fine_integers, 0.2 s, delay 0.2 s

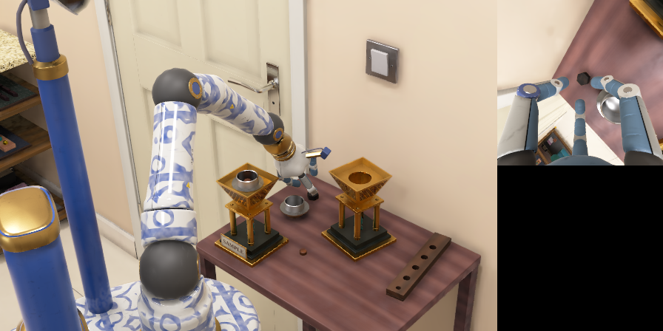R 524 400 65, 48 21 -85, -76 -38 -53, 40, tips 0 -28 147, 24 14 147, -24 14 147. Camera -175 -1080 1171, 29 79 -54, 92 -38 -5
52358,39963,6466,-22498,13979,-4293,4003,0,-2832,14703,2421,1369,14697,-2423,1387,14657

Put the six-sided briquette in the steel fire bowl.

52939,40420,5330,-21518,15227,-4422,4025,0,-2829,14707,2368,1397,14705,-2433,1355,14712
